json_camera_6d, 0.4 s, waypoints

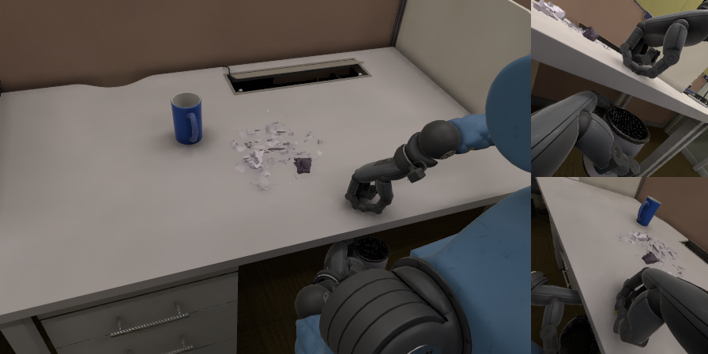R 212 72 965, -7 87 48, -81 -33 48, 0, tips 16 41 107, 24 49 108, 6 44 66, -13 41 58. L 230 176 990, 86 12 50, 32 65 -69, 69, tips 17 -1 124, 27 -89 126, 6 -84 125, -16 -84 121. Camera 1449, 5 -74 -67
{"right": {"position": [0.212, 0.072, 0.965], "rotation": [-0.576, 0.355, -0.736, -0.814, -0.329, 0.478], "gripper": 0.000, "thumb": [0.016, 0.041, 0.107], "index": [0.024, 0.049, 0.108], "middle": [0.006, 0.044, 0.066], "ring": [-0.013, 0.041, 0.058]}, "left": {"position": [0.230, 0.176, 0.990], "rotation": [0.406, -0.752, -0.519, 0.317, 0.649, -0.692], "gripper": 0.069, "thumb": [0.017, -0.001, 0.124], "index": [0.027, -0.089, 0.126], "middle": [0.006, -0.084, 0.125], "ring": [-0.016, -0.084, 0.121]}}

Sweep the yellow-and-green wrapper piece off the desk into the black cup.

{"right": {"position": [0.226, 0.098, 0.942], "rotation": [-0.578, 0.351, -0.736, -0.814, -0.316, 0.488], "gripper": 0.000, "thumb": [0.018, 0.046, 0.105], "index": [0.024, 0.044, 0.105], "middle": [0.006, 0.044, 0.065], "ring": [-0.013, 0.041, 0.057]}, "left": {"position": [0.230, 0.176, 0.990], "rotation": [0.407, -0.752, -0.519, 0.318, 0.649, -0.692], "gripper": 0.053, "thumb": [0.016, -0.012, 0.125], "index": [0.028, -0.088, 0.126], "middle": [0.006, -0.074, 0.123], "ring": [-0.016, -0.083, 0.121]}}
